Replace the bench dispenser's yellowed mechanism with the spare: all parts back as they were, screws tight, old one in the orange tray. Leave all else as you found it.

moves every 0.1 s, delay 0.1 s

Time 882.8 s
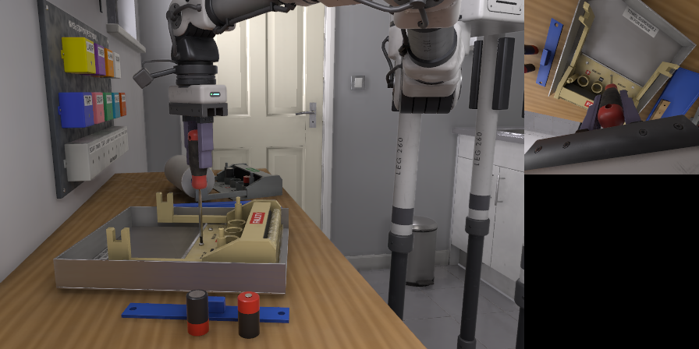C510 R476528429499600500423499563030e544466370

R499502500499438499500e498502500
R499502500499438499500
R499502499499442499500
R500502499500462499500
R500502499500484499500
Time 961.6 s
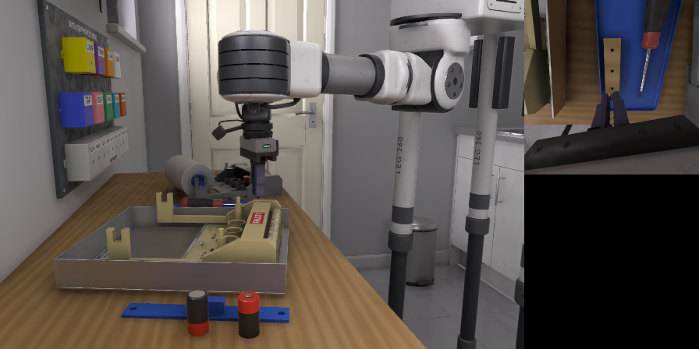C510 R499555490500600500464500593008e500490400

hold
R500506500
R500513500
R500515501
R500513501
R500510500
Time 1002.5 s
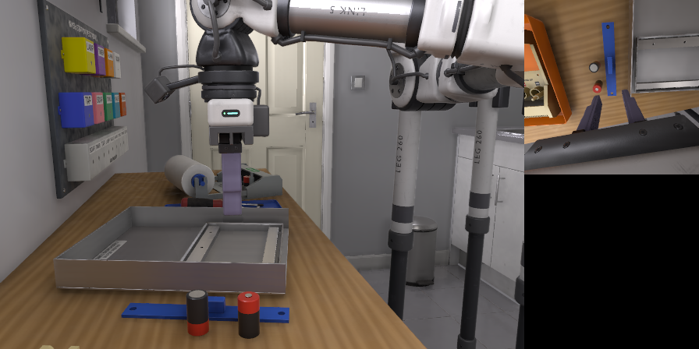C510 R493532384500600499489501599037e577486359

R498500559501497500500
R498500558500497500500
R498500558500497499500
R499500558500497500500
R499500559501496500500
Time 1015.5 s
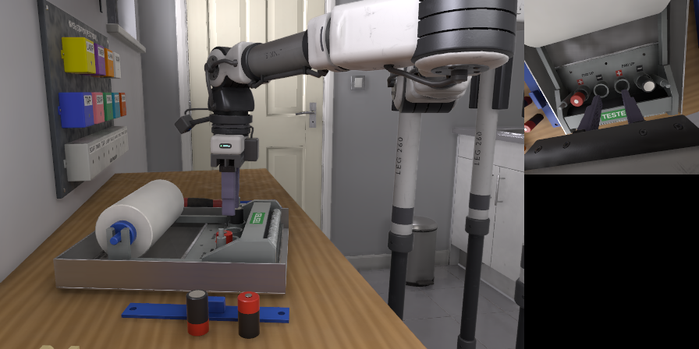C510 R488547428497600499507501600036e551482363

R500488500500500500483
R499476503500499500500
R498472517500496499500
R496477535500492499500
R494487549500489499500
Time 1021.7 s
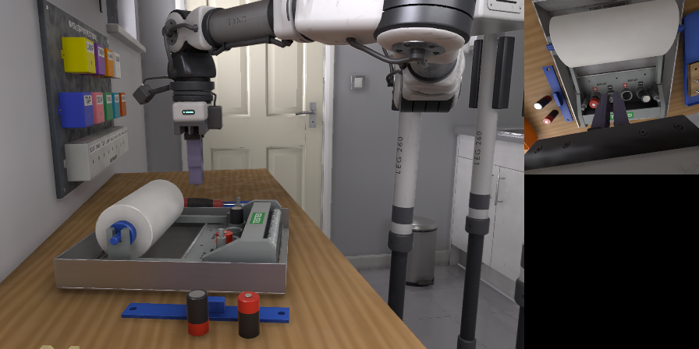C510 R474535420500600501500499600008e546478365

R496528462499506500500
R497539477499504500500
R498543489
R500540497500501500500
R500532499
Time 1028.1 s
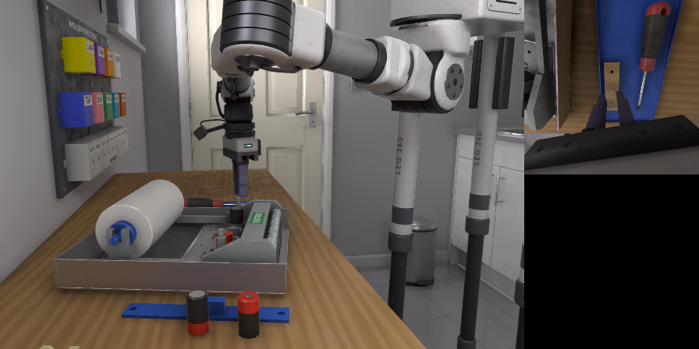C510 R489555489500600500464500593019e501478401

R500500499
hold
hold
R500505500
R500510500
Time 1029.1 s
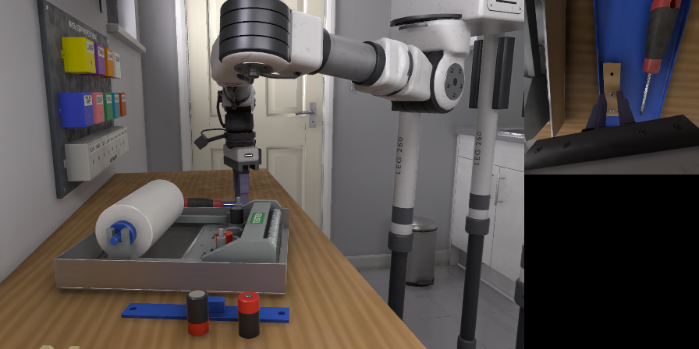C510 R489560488500600500464500593019e500481401

R500508500
R500505500
hold
hold
hold
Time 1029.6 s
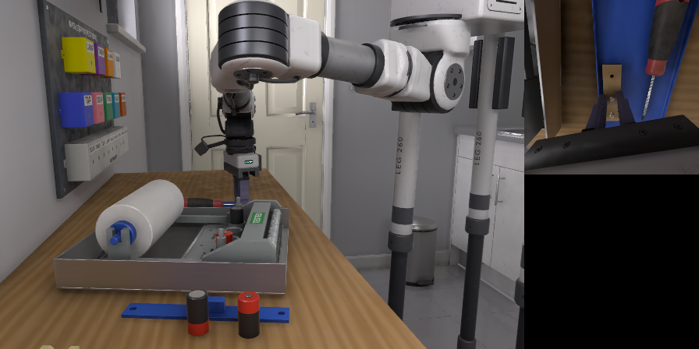C510 R489563488500600500464500593019e500482402

R500500500500500500481
hold
hold
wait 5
R500493500
R500485500
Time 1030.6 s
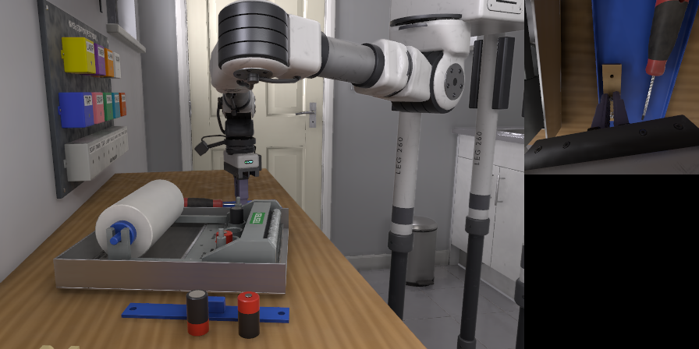C510 R489563488500600500464500593008e500481402

R500480500
R500479500
R500478500
R500474499
R499465498
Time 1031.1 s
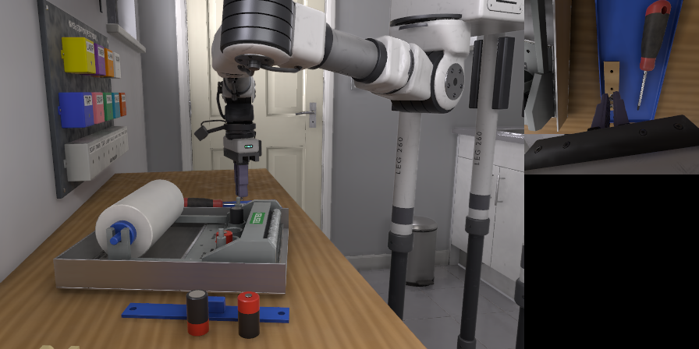C510 R489552488500600500464500593008e502475401

R498457494500501500500
R494460480500505500500
R491470465500508500500
R487484454500510500500e530502463
R486493449500511500500e531510463
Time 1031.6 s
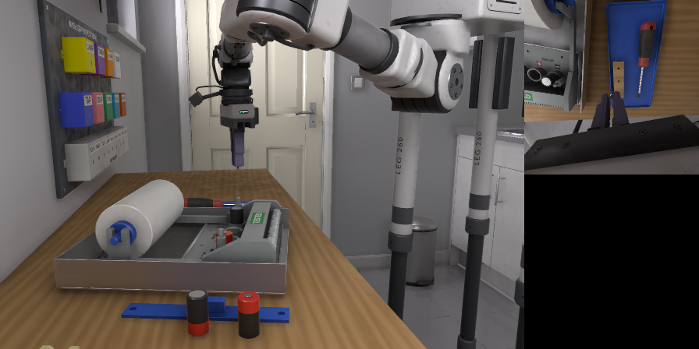C510 R487534478500600500471499596008e512469389

R486499448500511500500
R486500447499511500500
R486501448499511500500
R486501448500511500500
R486504448500511500500
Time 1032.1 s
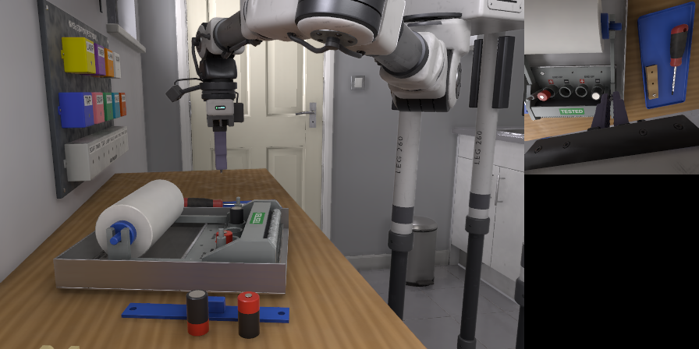C510 R480534452500600500490500600008e530475374

R487508449500511501500
R489519458500509501500
R492530469500507500500
R495539482499504500500
R498542492499502500500e500524497
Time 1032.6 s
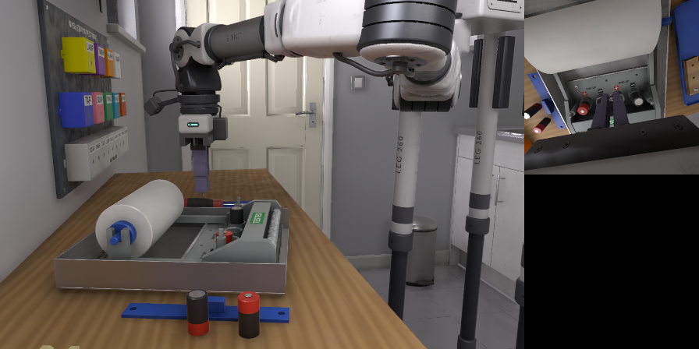C510 R475543430501600501506499600008e540483367

R499538498
R500530500
R500517500
hold
hold
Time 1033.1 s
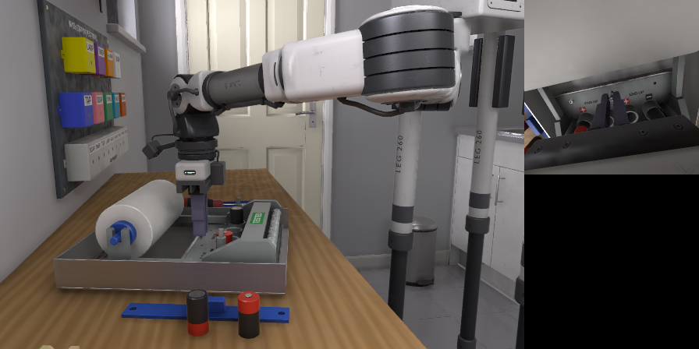C510 R475558429500600500507500600008e539490366

hold
R500503500
R499506501
R499507501
R499506501
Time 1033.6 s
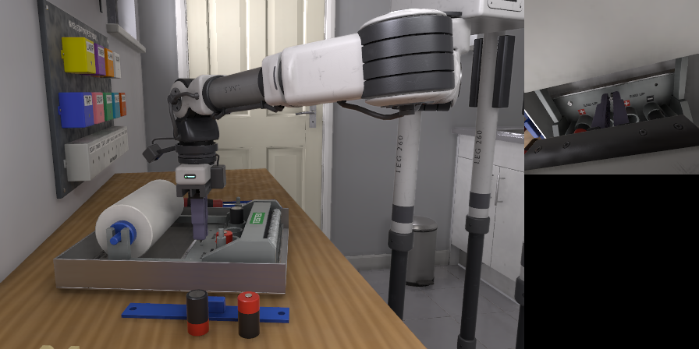C510 R475560429500600500507500600008e539491367

R500506500
R500505500
R500503500
hold
hold
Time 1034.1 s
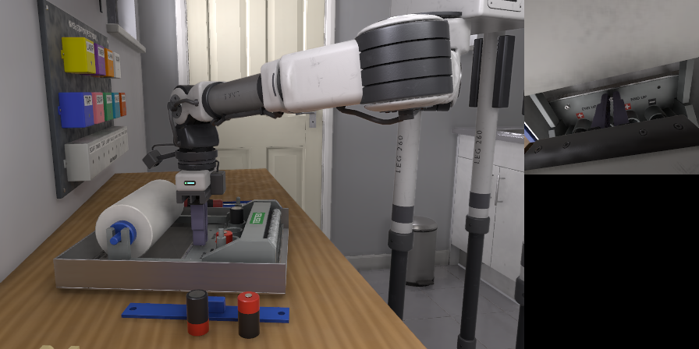C510 R475562429500600500507500600008e538492367

R500501500
R500502500
R500502500
hold
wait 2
R500500500500500500511
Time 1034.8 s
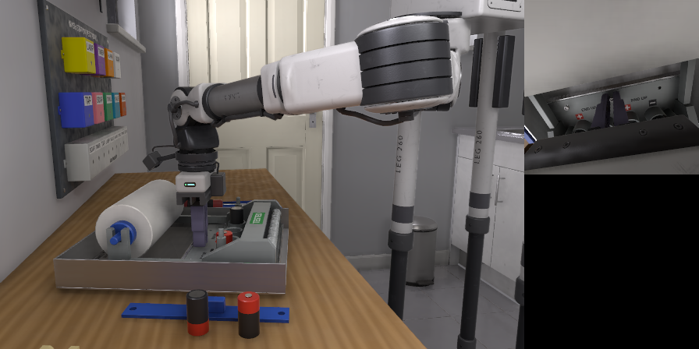C510 R475562429500600500507500600008e538492367

hold
hold
hold
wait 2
R500496500
R500488500
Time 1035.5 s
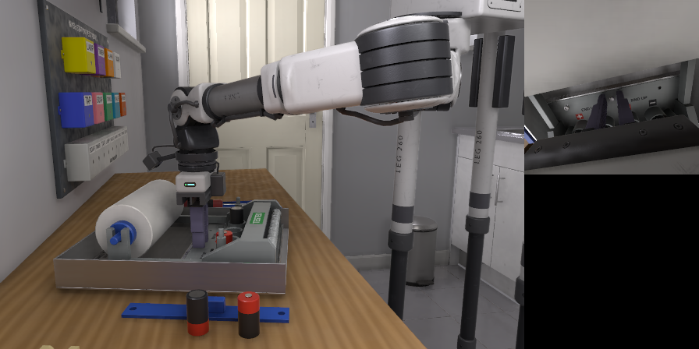C510 R475562429500600500507500600019e538492367

R500479500
R500473500
R500472500
R500475500
R500482500
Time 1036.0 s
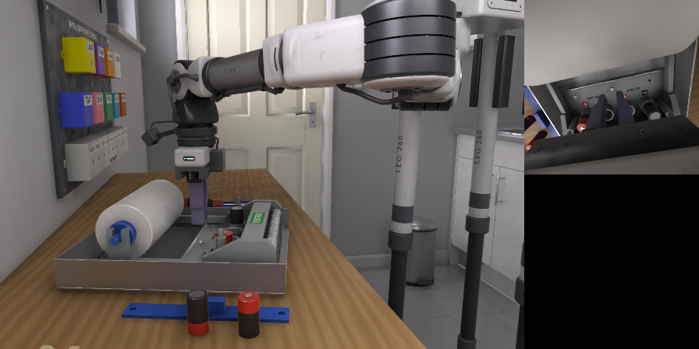C510 R475549429500600500507500600019e539486367

hold
hold
hold
R500500500
R500498500
R500489500
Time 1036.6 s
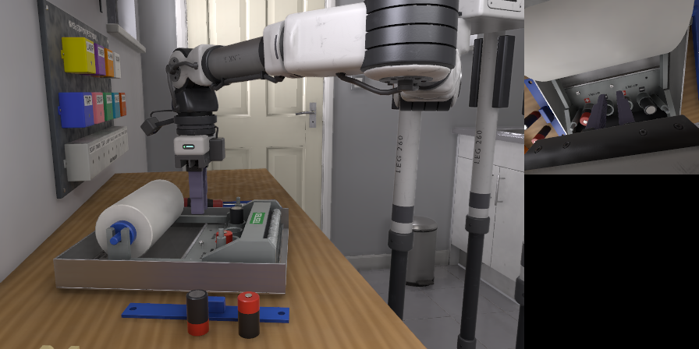C510 R475547429500600500507500600019e539484367

R500479502
R505473514500497500500
R512475528500494500500
R517484541500491500500
R520494547500490500500
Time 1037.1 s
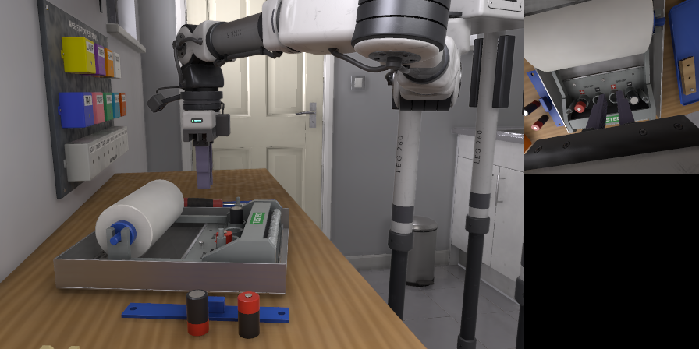C510 R479536439500600500499500600019e536477369

R521500550500490499500
R521500550500489499500
R521500550500489500500
R521500550500489500500e467494528
R521501550500489500500e466494532
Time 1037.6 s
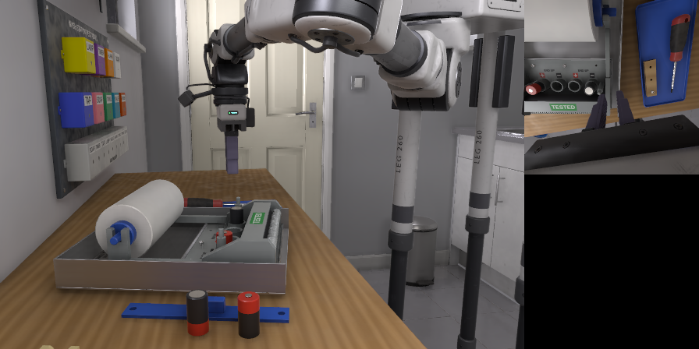C510 R489536465500600499480501598019e520472381

R520502550501489500500
R519508547501490500500
R518518542500491499500
R513529531500493499500
R508536520500496500500
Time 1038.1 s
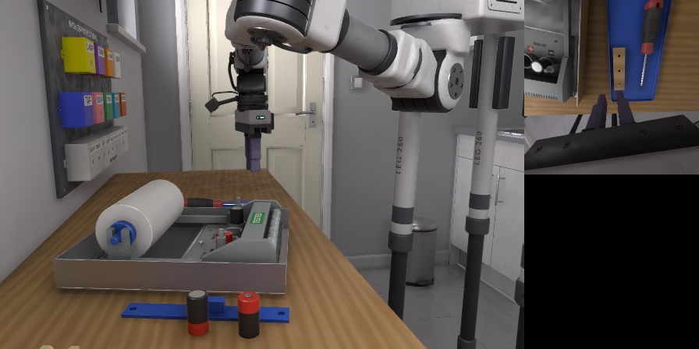C510 R497543488500600499465501594019e504471399

R504535509501498500500
R502529503
R501517500
hold
hold
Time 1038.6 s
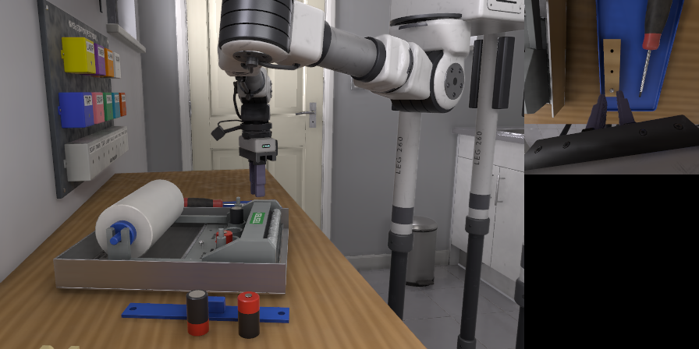C510 R498555490500600500463500593019e500476402

hold
R500505500
R500511500
R500512500
R500510499
R500508500
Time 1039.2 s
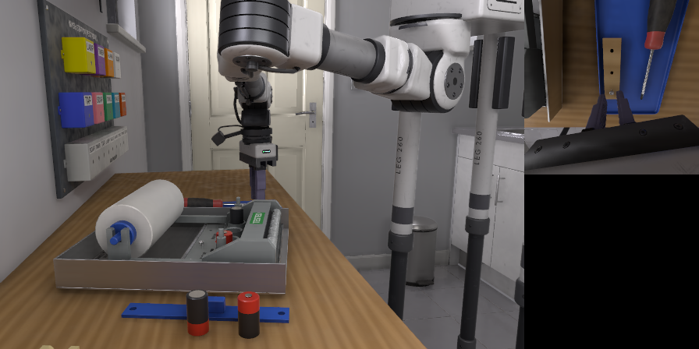C510 R498559490500600500463500593019e500478402

R500508500
R500508500
R501508500
R501505500
R500502500
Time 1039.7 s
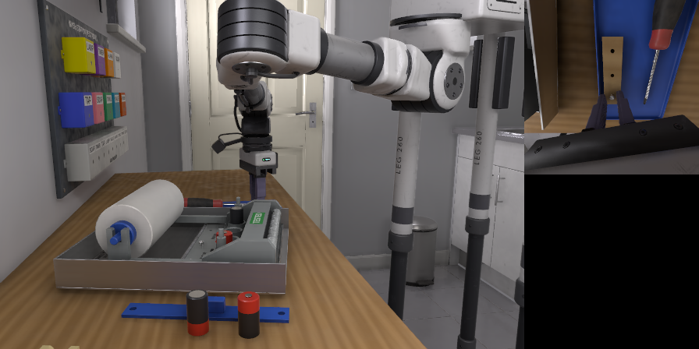C510 R499563490500600500463500593019e499480403

hold
hold
R500500500500500500481
hold
hold
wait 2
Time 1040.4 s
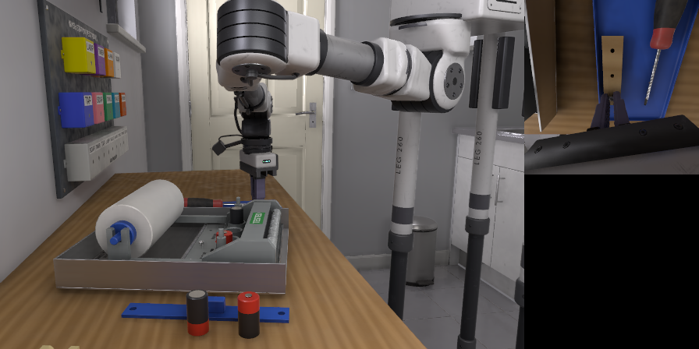C510 R499563490500600500463500593008e499480403

hold
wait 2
R500492500
R500484500
R500479500
R500478500
